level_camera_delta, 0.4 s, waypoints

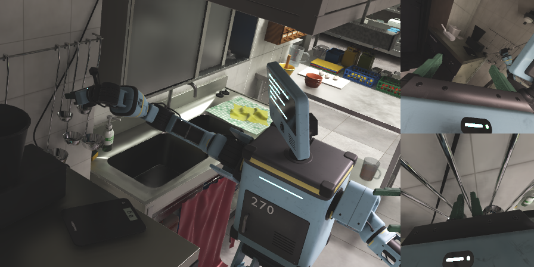R -366 774 1633, -77 38 52, 56 -1 83, 17. L 623 679 1019, -99 7 -8, -9 -26 96, 110. Camera 936, 8 46 88, 99 -17 0

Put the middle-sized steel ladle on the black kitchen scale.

R500500500500500500484 L500500500
